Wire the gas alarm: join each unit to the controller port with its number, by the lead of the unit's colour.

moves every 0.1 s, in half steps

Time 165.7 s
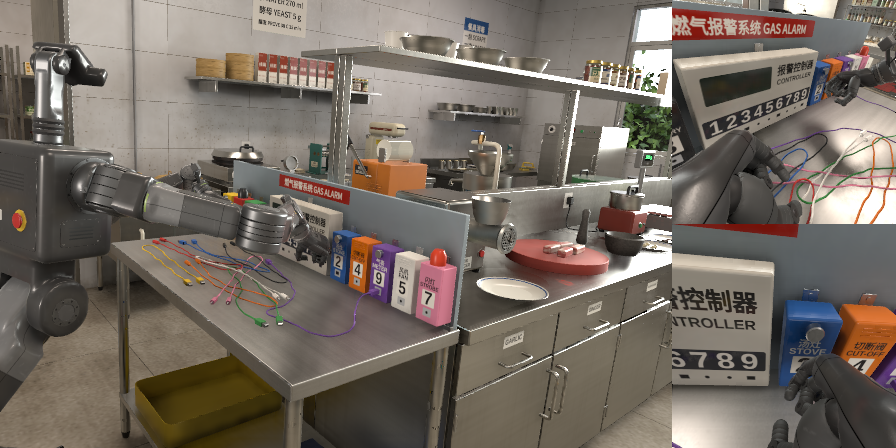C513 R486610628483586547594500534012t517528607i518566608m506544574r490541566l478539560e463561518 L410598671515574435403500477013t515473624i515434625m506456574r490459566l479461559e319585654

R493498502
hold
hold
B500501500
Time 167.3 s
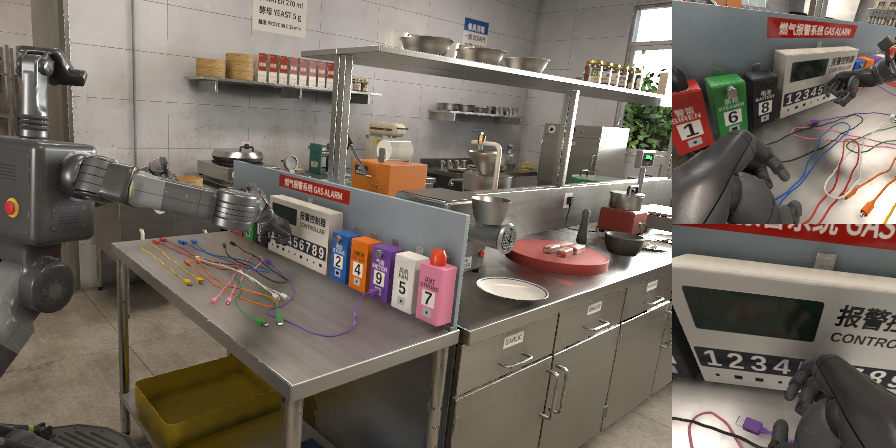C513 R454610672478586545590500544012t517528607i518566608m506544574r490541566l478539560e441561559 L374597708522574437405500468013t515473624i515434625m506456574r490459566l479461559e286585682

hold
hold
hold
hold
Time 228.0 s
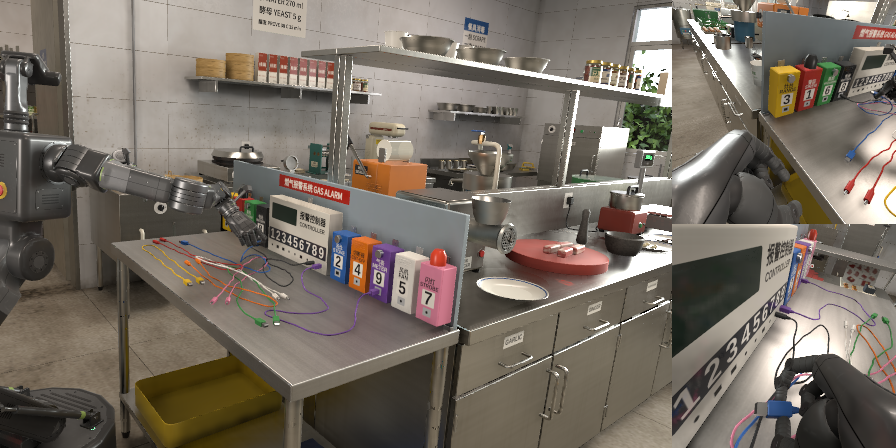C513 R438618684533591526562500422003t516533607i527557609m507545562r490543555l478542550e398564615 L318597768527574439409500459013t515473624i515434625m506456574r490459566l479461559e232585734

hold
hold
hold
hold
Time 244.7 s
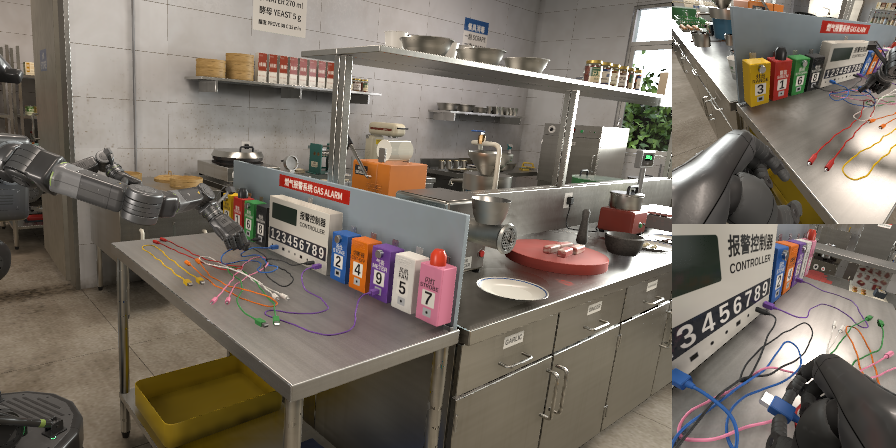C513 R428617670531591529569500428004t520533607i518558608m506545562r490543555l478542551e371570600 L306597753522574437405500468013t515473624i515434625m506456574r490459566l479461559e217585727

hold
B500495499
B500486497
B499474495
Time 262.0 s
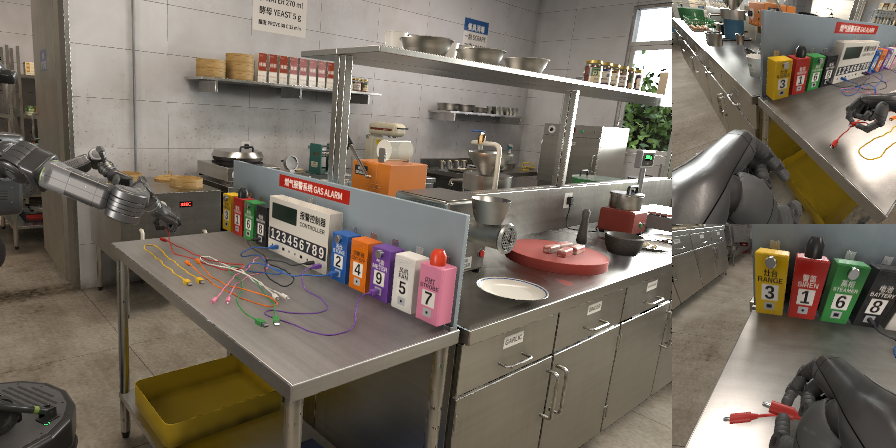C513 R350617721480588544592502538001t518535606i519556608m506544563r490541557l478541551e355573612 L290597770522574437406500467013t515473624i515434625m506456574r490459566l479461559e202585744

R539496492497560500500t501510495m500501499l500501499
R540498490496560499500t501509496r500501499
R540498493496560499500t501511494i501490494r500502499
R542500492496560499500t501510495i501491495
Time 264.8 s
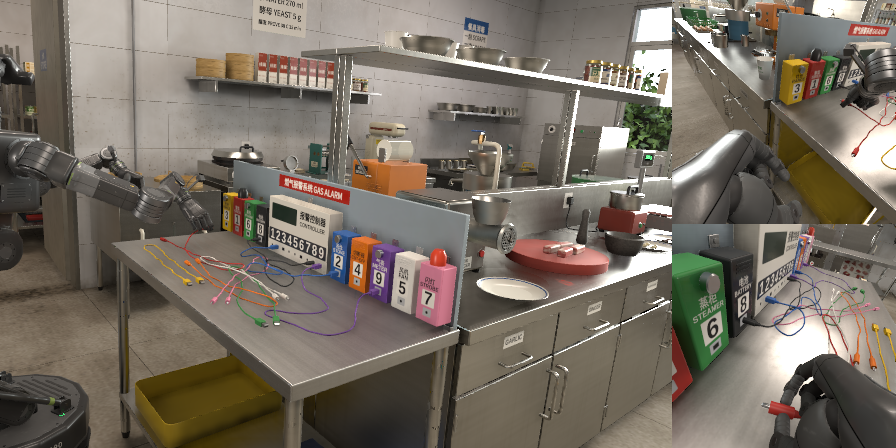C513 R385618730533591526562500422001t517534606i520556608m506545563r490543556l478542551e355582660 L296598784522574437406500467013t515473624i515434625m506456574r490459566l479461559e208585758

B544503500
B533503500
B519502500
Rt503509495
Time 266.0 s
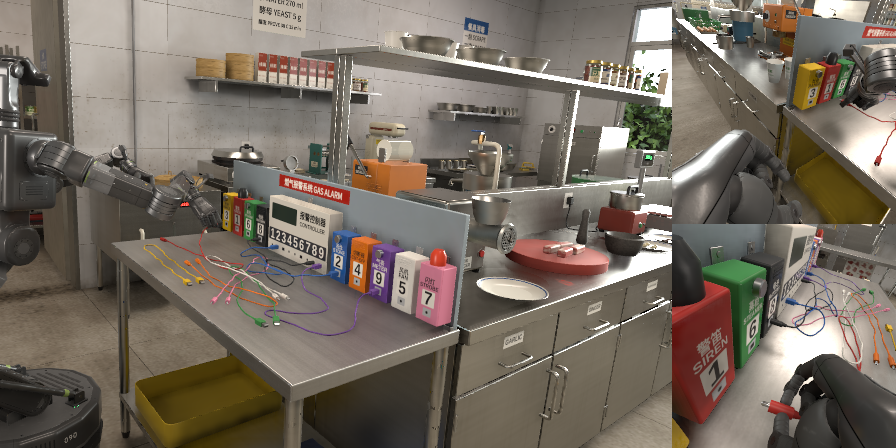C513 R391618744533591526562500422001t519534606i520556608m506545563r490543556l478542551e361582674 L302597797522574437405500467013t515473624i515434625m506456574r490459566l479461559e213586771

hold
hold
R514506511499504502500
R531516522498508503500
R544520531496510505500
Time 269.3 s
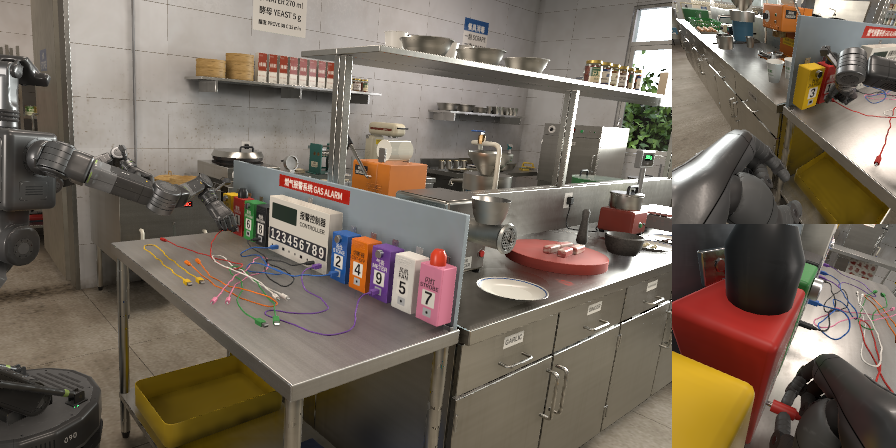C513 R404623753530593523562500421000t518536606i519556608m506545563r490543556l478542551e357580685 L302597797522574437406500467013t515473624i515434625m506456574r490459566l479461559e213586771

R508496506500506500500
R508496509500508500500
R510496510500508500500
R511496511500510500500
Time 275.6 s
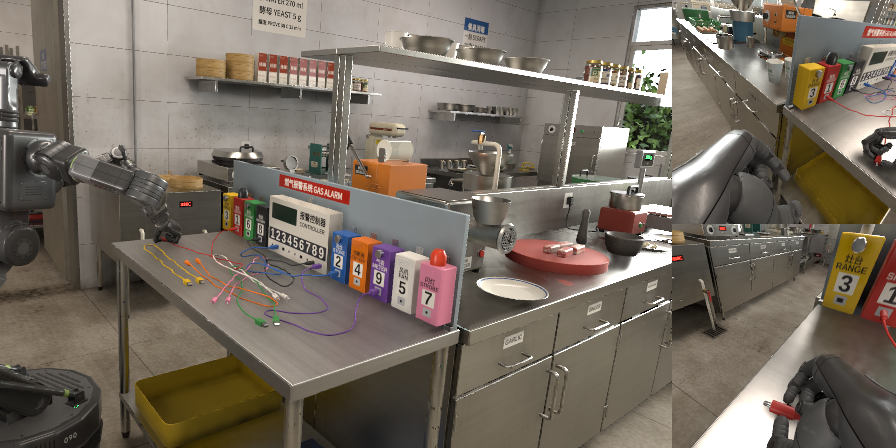C513 R342632733462586533564500577005t518532606i518562608m506544574r490540566l478539560e365564627 L302597797522574437406500467013t515473624i515434625m506456574r490459566l479461559e213585771

Ri501495500
hold
Rt499499500i500500501
Rt500505497i501493497m500500499r500500499l501500499
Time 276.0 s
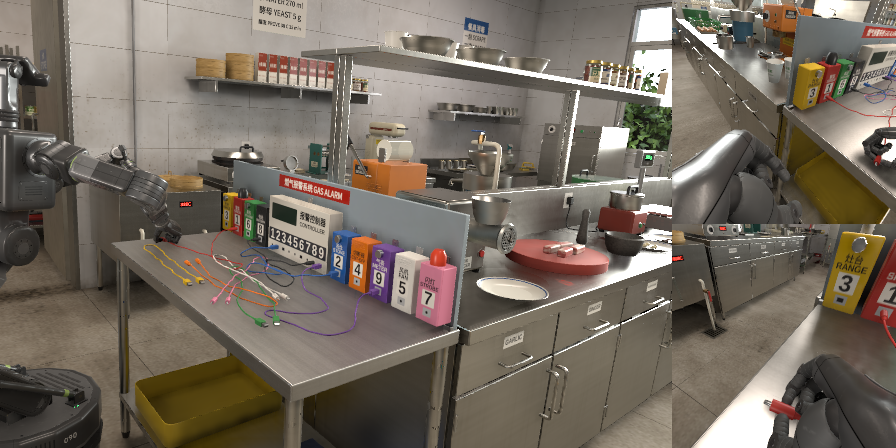C513 R342632733462586533564500577003t518534606i519559608m507544574r490540566l478539560e365564627 L302597797522574437406500467013t515473624i515434625m506456574r490459566l479461559e213585771

Rt501513493i502487492m500500497r500500497l501500497
Rt502519489i504482488m500500497
Ri504483490m500500497r500500497l501500497
Rm500500497r500500497
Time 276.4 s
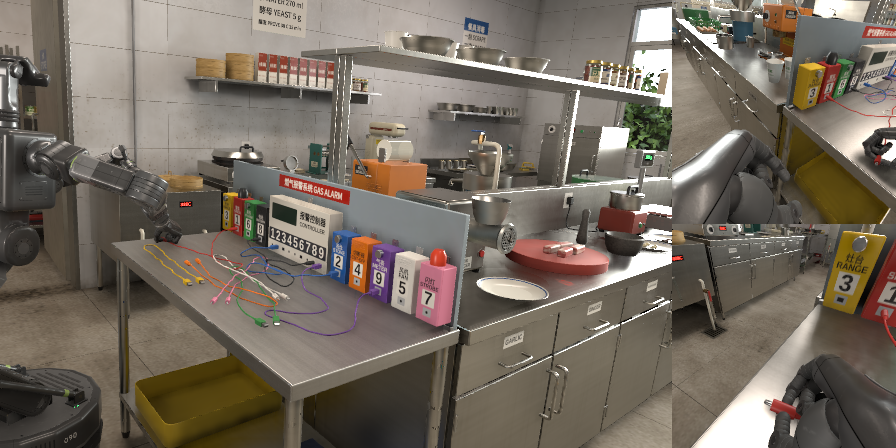C513 R342632733462586533564500577000t518536605i519557606m507544570r490540562l479539557e365564627 L302597797522574437406500467013t515473624i515434625m506456574r490459566l479461559e213585771

Rm500500497l500500498
Rm500500497r500500497l500500498
hold
R498504499m500500497r500501497l500501498
hold
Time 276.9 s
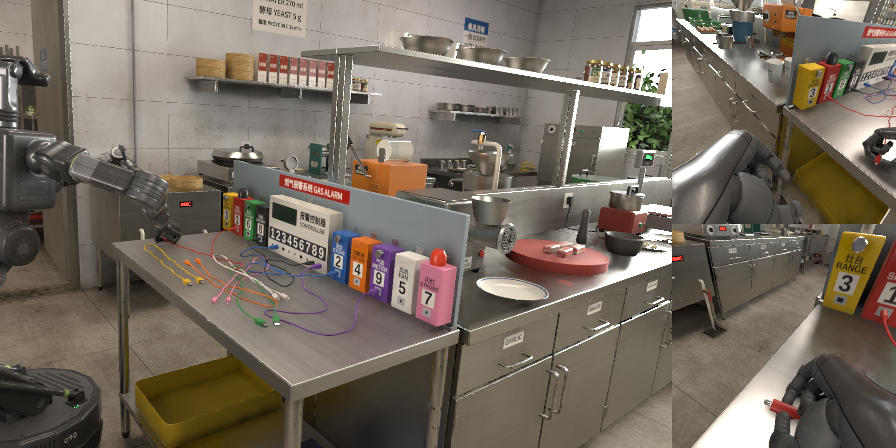C513 R342632733462586533564500577000t518536605i519557607m507544566r490540558l479540553e365564627 L302597797522574437406500467013t515473624i515434625m506456574r490459566l479461559e213585771

R500490497m500500497l500501498
R500468497m500501498r499501499
R506440495500504497500
R519418489500512497500t501513493i503486492m500501499r500501499l500501499
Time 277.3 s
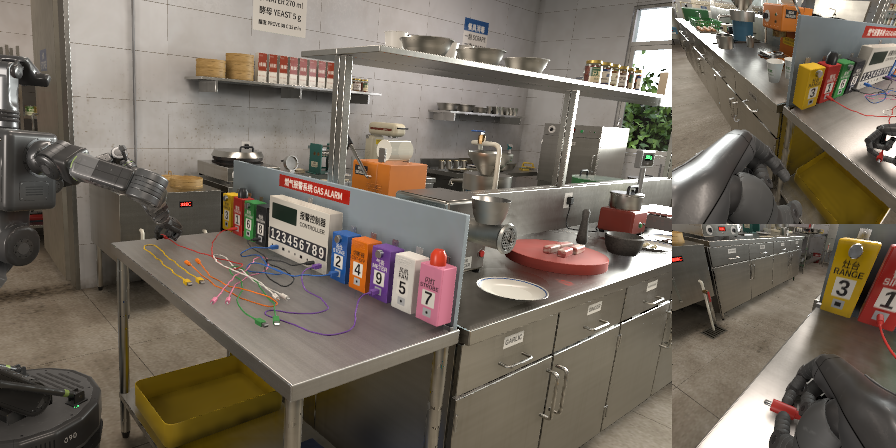C513 R343628733462587533565500576000t518536605i519557607m507545563r490541557l478541552e365561626 L302598797522574437406500467013t515473624i515434625m506456574r490459566l479461559e213586771

R542424475498526493500t500509496i502490495m500501498r500501498
R570448461497544490500t500507497i501492496m500500499l500501499
R591476451497554488500r500501499
R597490449497560488500t501508496
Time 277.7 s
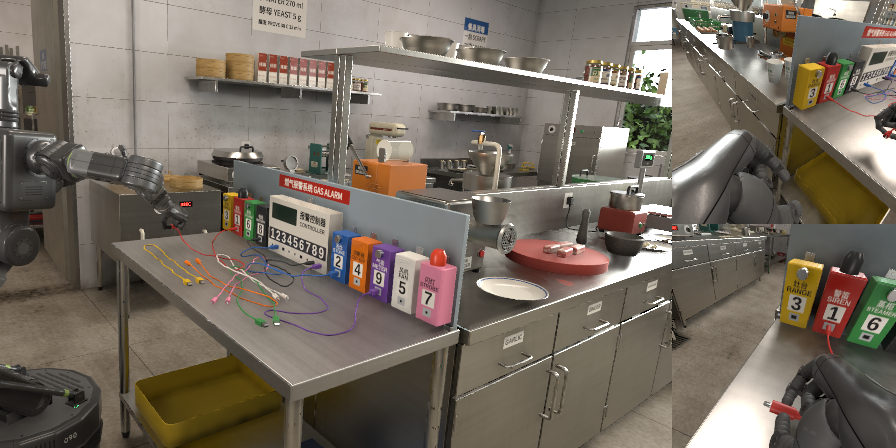C513 R355617727476589539581497558001t518535606i518557607m507545562r490542555l478542550e364551620 L302597797522574437406500467013t515473624i515434625m506456574r490459566l479461559e213586771

R600496448497560488500m500500501
R603498448497562488500t501510494i502490494
R603498448497562488500t502512493i503489493r499501501
R603498448495562486500t502514492i503487492
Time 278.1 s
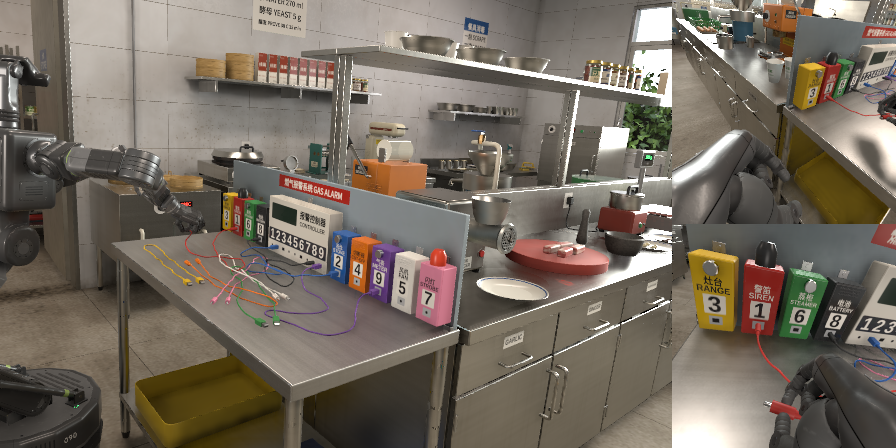C513 R376617717499591542597491522001t518535606i521557607m507545563r490543555l478542550e363547619 L302597797522574437406500467013t515473624i515434625m506456574r490459566l479461559e213585771

R599496450495560486500t502515491i500485490
R601496451495560486500t503517490i498485490
R601498451495562486500t504518489i502484489
R601498451495562486500
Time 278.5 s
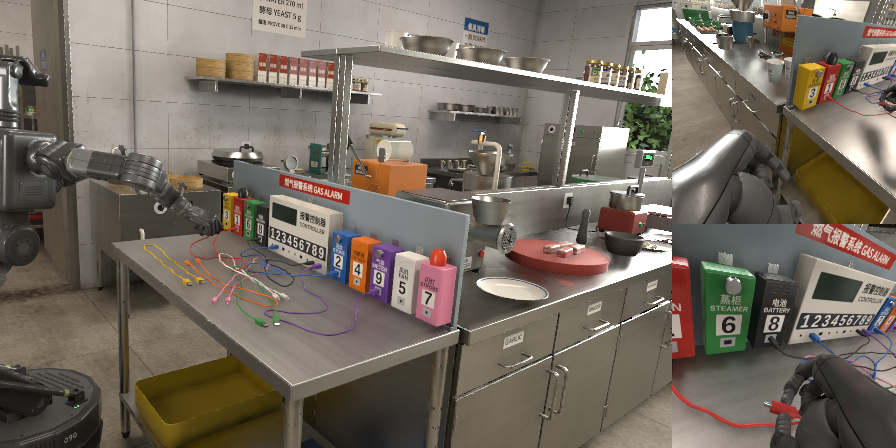C513 R397617708522591536597483483000t517535605i520557607m507545563r489543556l478542550e364551621 L302597797522574437406500467013t515473624i515434625m506456574r490459566l479461559e213585771

R601498451495562486500
R602496452497562488500e510540536
R601498454497560488500
R600496456495560486500
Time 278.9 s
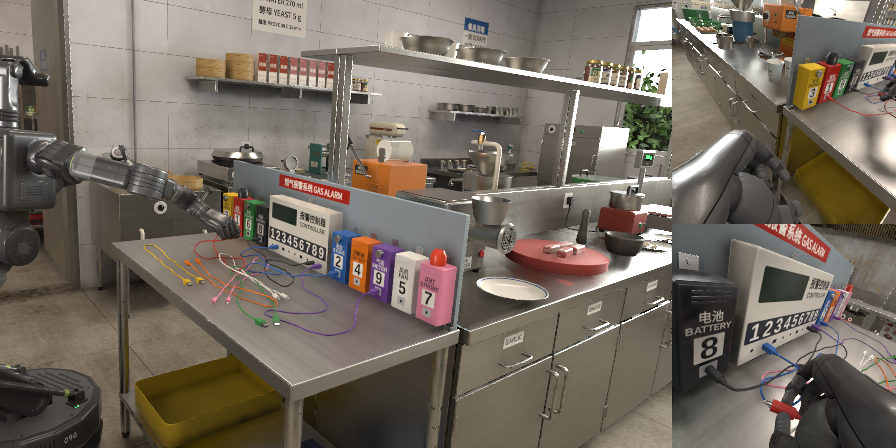C513 R417617698541589521581475447000t518536605i519557607m507545563r489544556l478542550e366559627 L302597797522574437406500467013t515473624i515434625m506456574r490459566l479461559e213585771

R590500458495554486500
R571498466497542490500
R546498480498528493500
R520496490t503516491i503485491r500500499
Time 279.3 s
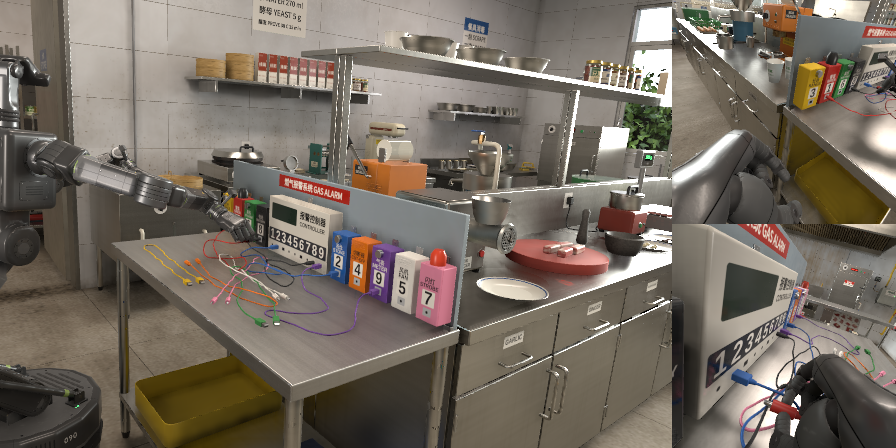C513 R432617691550586505561469427000t518536605i519557607m507545563r489544556l478542550e367566635 L302597797522574437406500467013t515473624i515434625m506456574r490459566l479461559e213585771

Rt502512494i502489494m500500499
Rt501507497i501493497
hold
R502498501
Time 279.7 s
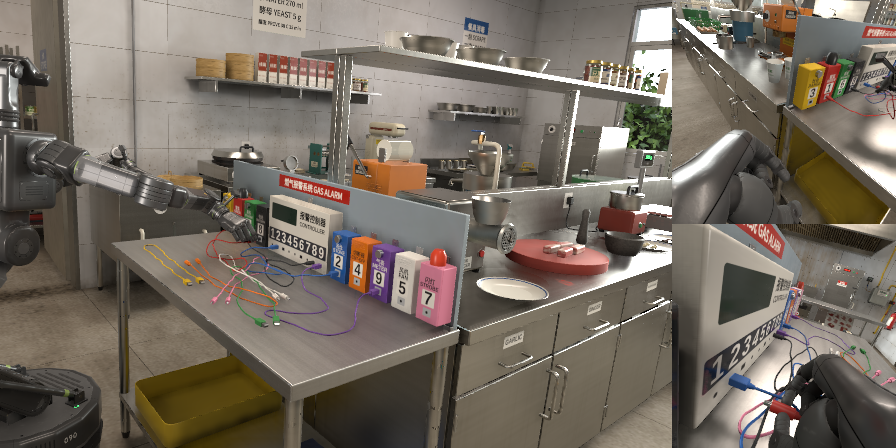C513 R433617691551586504559468426001t518535606i519557607m507545562r490543556l478542550e367567636 L302597797522574437406500467013t515473624i515434625m506456574r490459566l479461559e213585771

R514508511499502502500t501508496m500500501
R530518523498502503500
R542524535499504504500
R545520537498502503500
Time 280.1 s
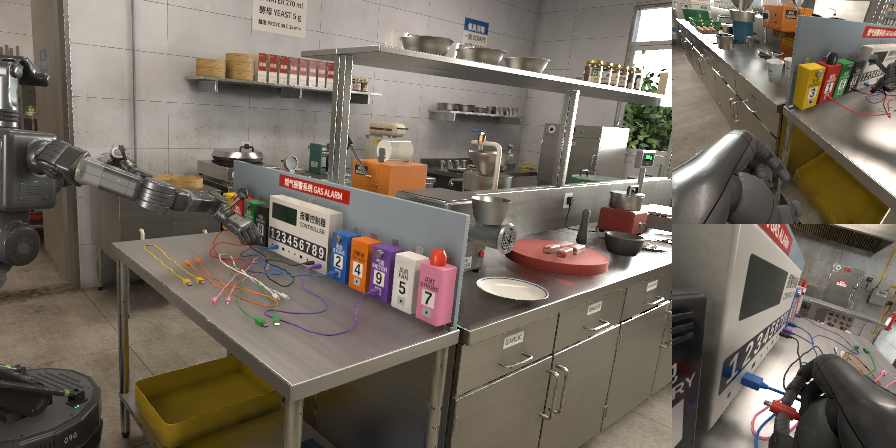C513 R437620693549587502559469426001t518535606i519557608m507545563r490543556l478542550e367571642 L302597797522574437406500467013t515473624i515434625m506456574r490459566l479461559e213585771

R538510532499502502500t502510495i502491495
R526502522t502512493i502489493
R513498510t502514492i503488492
Rt501510495i502491495m500500499
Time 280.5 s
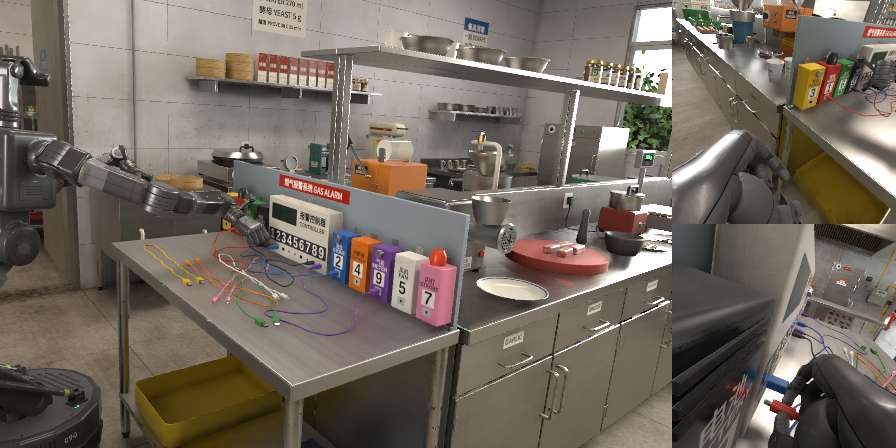C513 R444622699548588501558469425001t519535605i519557607m507545563r490543556l478542550e367575650 L302597797522574437406500467013t515473624i515434625m506456574r490459566l479461559e213586771

Rt501508496i502493496
R497496500
Ri501493496
Rm500500501
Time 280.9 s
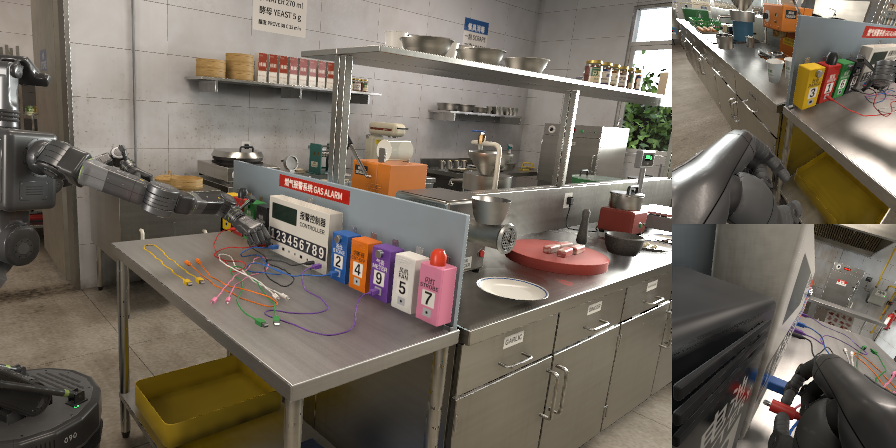C513 R444622699548588501558469425001t519535606i519557607m507545562r490543556l478542550e366575650 L302597797522574437406500467013t515473624i515434625m506456574r490459566l479461559e213586771

R499498502
R500498503499498502500
R505500504
R506500505499498502500
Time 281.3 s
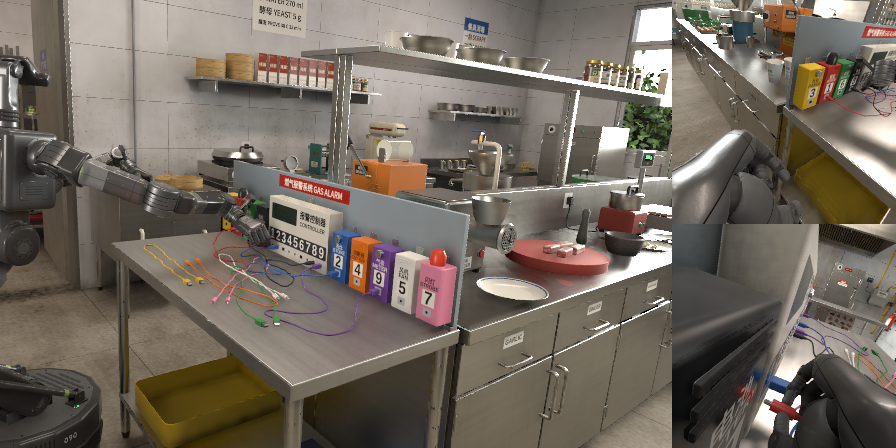C513 R444622700548588501559469426001t519535606i519557607m507545563r490543556l478542550e366575651 L302597797522574437406500467013t515473624i515434625m506456574r490459566l479461559e213585771

R506500505t501510495i502491495
R508498503t501512494i502489494
R506498502502502501500t501514493i502488493
Rt502516492i503486492
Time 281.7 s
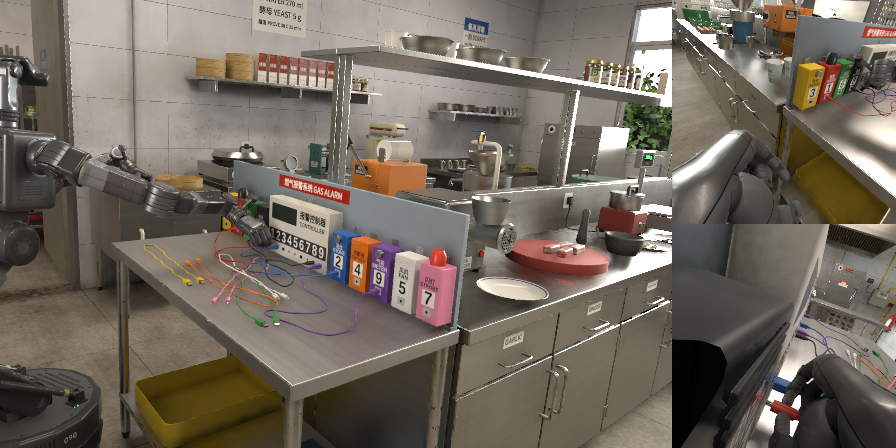C513 R445622701547588501559469425001t518535605i519557607m507545563r490543556l478542550e366575653 L301597797522574437406500467013t515473624i515434625m506456574r490459566l479461559e213585771

Rt503518490i503484490
Rt503518489i502483488
Ri503483489
Rt504518489
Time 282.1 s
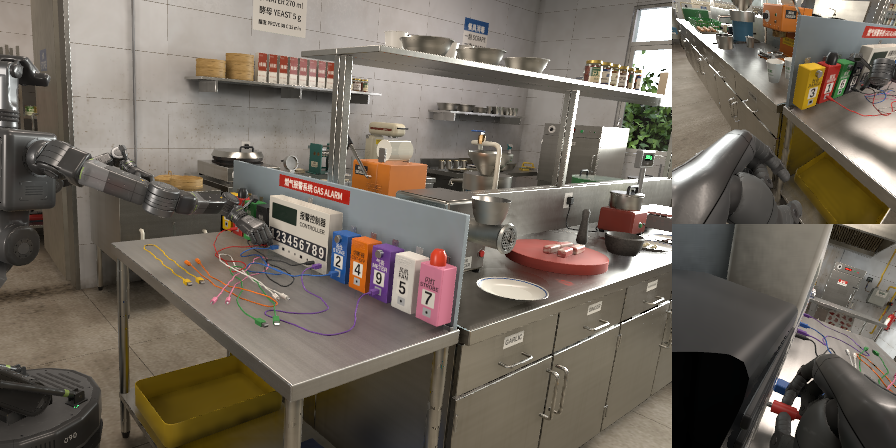C513 R446622701547588501559469425001t517536605i519557607m507545563r490543556l478542550e366575653 L302597797522574437405500467013t515473624i515434625m506456574r490459566l479461559e213585771

R500500500501500498500t504521487i504481487
R499500502502500497500t504523485i505479485
R499502502505498494500t504525484i505477484
R502502501
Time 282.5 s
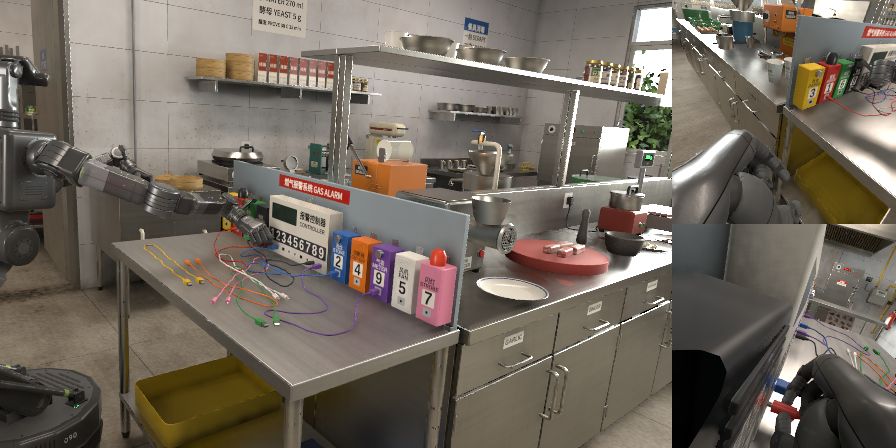C513 R446622701549587501558469425000t517536606i519557607m507545563r490543556l478542550e366575653 L302597797522574437406500467013t515473624i515434625m506456574r490459566l479461559e213585771

R502502501504500498500t505524483i506477483
R505502504503504500500
R507502508504508498500
R510500510504508498500
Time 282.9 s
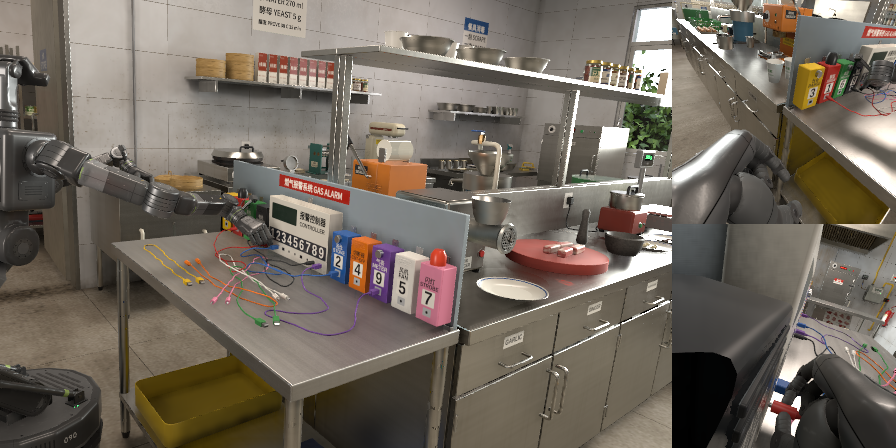C513 R446622701551586501555469423000t517536606i518557608m507545563r490543556l478542550e366576654 L301597797522574437406500467013t515473624i515434625m506456574r490459566l479461559e213585771

R511500511504508498500
R511500511503508500500
R511500511501508498500
R513500513504506498500
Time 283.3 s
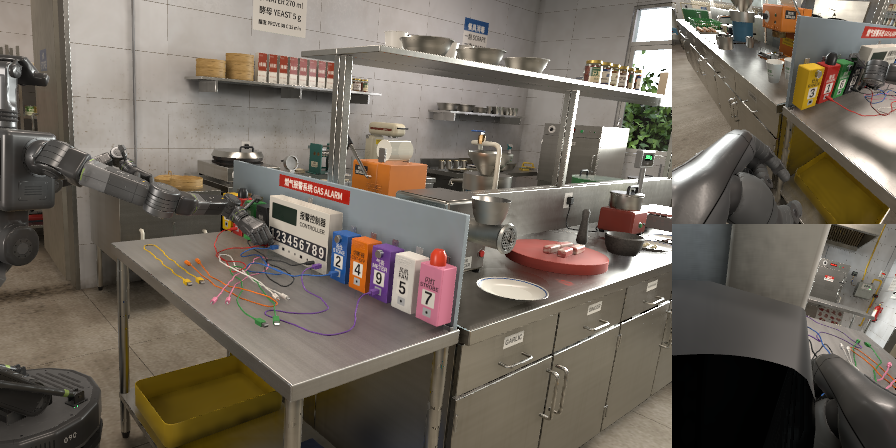C513 R447622702552585499550469419000t516536606i518557608m507545563r490543556l478542550e365577659 L301597797522574437405500467013t515473624i515434625m506456574r490459566l479461559e213585771

R515500514504506498500
R516500512
Rt506524483
R508500506499488502500
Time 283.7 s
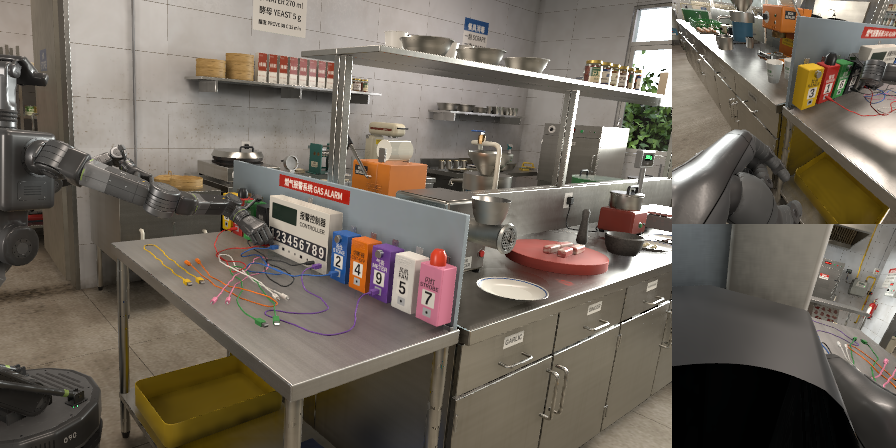C513 R448622703553585498548469418000t513537605i518557608m507545563r490543556l478542550e365578661 L301597797522574437405500467013t515473624i515434625m506456574r490459566l479461559e213585771

R501500498496478505500
R500500497498480506500
hold
hold
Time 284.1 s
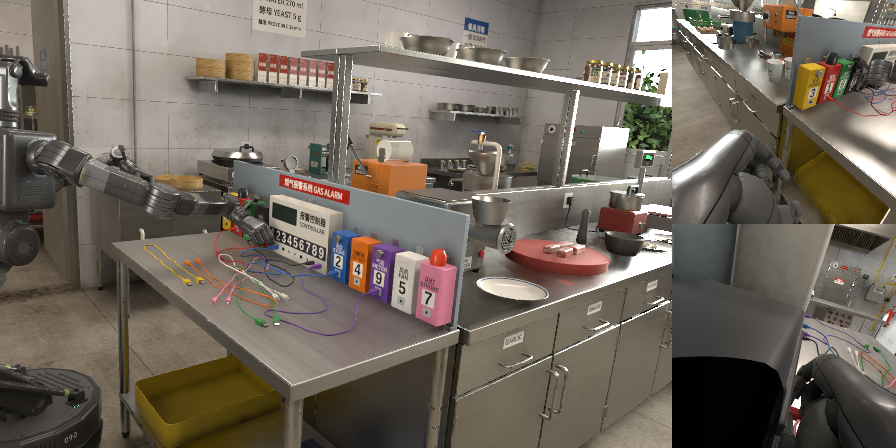C513 R448622702551586502556469423000t515537605i518557608m507545563r490543556l478542550e366576656 L301597797522574437406500467013t515473624i515434625m506456574r490459566l479461559e213585771

hold
Rt503513493i503487492
R500500503t499500500i500499500
Rt500499500i500501500
Rt500499500i500501500
R500500500t501498500i500502500
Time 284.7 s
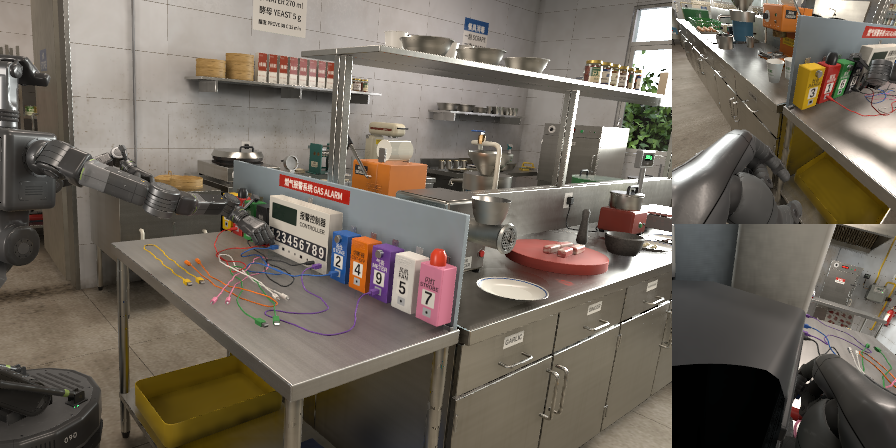C513 R448622703551586502556469423002t514535606i518559608m507545563r490543556l478542550e366576656 L302597797522574437406500467013t515473624i515434625m506456574r490459566l479461559e213585771

R497496500t501497500i500502500
R490482500t501493502i499506500m500499504r500498504l500499503
R481464495t502496501i499507500m500498507
R463442482t502498500i499504500m500498507r500498507l501498506e510468457
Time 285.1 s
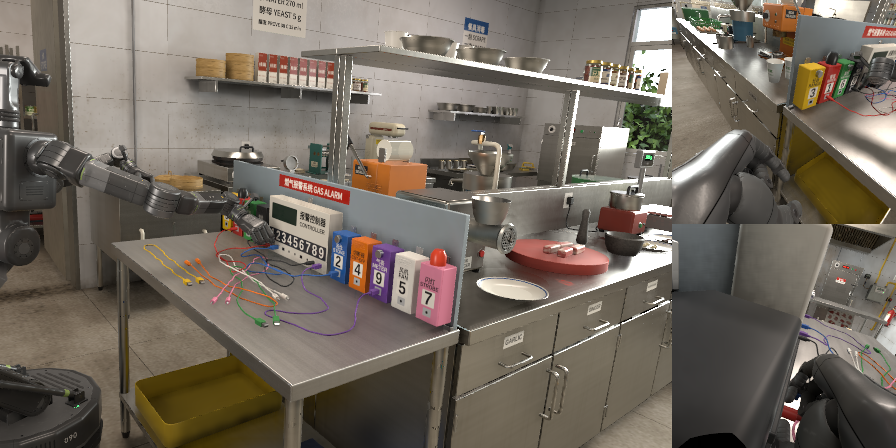C513 R446620703550587503557469424010t515529607i518565608m507544567r490542559l478541553e366575654 L302598797522574437406500467013t515473624i515434625m506456574r490459566l479461559e213585771

R450430467i500501500m500500506r500500504l501499503
R451436462i500499500m500500504r500500503
R460450470t501500500m500500503r500500502l500500502
R476472482i500499500r500500502
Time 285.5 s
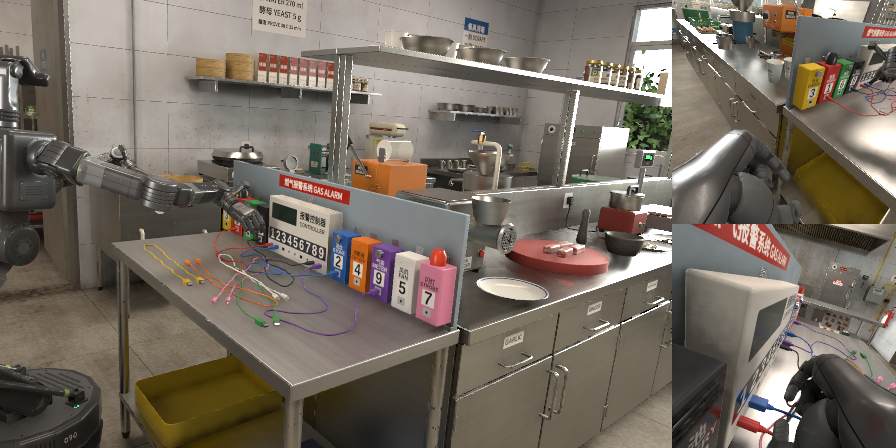C513 R438609697550586503557469423010t517529606i517565608m507543573r490541563l478540556e368568643 L301597797522574437406500467013t515473624i515434625m506456574r490459566l479461559e213586771

Rr500500502
Rl501500502
Rr500499501
hold
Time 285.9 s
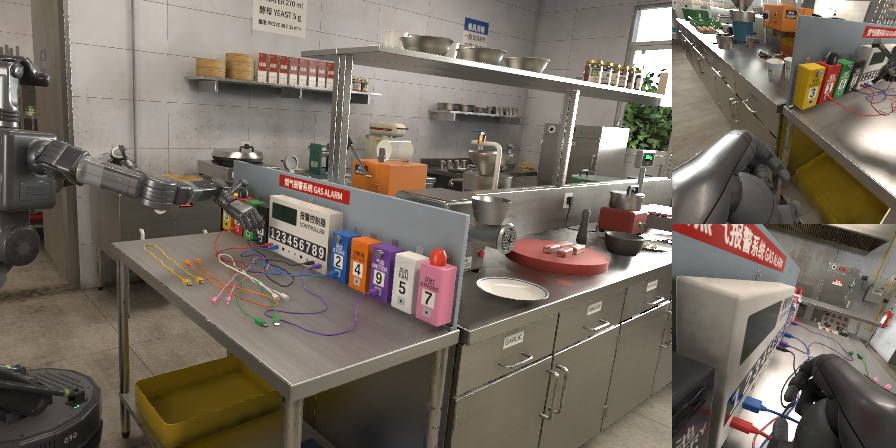C513 R437607696550587503557469423010t518529606i517565608m507543574r490540566l479539559e368568642 L302597797522574437405500467013t515473624i515434625m506456574r490459566l479461559e213585771

Lt500501500i500498500
Lt500509502i499488502
Lt499523502i499478502
Lt500529500i500469499
Lt500529497i501476497
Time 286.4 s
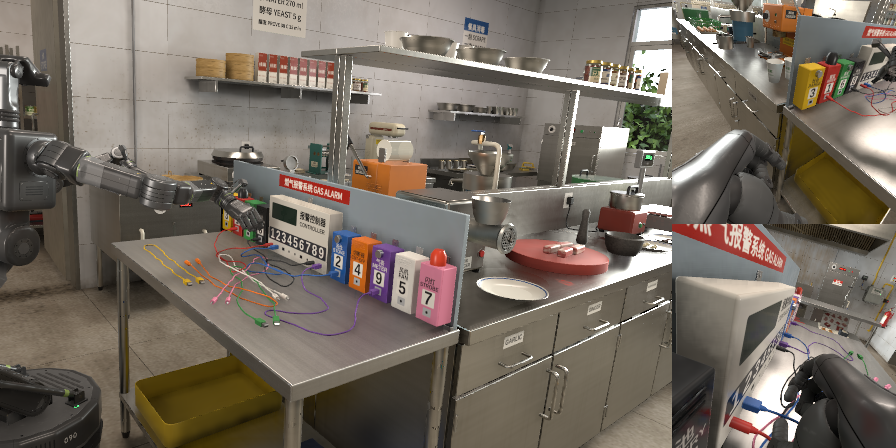C513 R437607696550587503557470423010t518529606i517565608m507543574r490540566l479540559e368568642 L302597797522574437406500467046t515494627i514410627m506456574r490459566l479461559e213586771

Li501485496
hold
hold
hold
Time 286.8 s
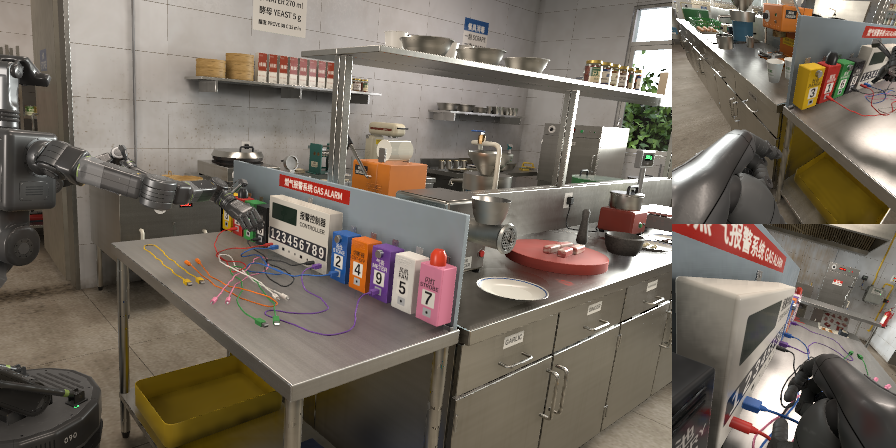C513 R437607696550587503557470423010t518529606i517565608m507543574r490540566l479540559e368568642 L302597797522574437406500467069t515512623i515399625m506456574r490459566l479461559e213586771

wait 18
R479496511499488502500 L474500500500498500500t500492501i499502500
R456494527502476504500 L448502503502496501500t500486501i499508500
R429490546502460507500 L411504505503494502500t500486500i500509500
R412488559503452510500 L392504505504492501500t500488494i500507498
